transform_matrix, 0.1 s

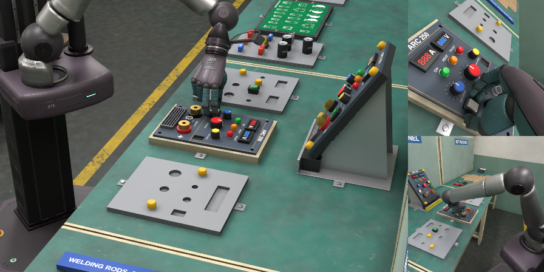R 495 276 41, 3 -1 -100, 59 -81 3, 28, tips 14 25 124, 24 68 126, 7 68 125, -10 41 58, -22 41 53. Base. Camera 1744 -600 870, -71 48 -51, 56 83 0
matrix: 0.805 0.592 0.030 0.495 0.593 -0.805 -0.011 0.276 0.018 0.027 -0.999 0.041; gripper: 0.028; thumb: 0.014 0.025 0.124; index: 0.024 0.068 0.126; middle: 0.007 0.068 0.125; ring: -0.010 0.041 0.058; little: -0.022 0.041 0.053
base: 0.000 0.000 0.000

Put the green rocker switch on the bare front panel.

matrix: 0.805 0.592 0.031 0.495 0.593 -0.805 -0.011 0.277 0.019 0.027 -0.999 0.050; gripper: 0.029; thumb: 0.014 0.025 0.125; middle: 0.007 0.069 0.125; ring: -0.010 0.041 0.062; little: -0.021 0.039 0.057
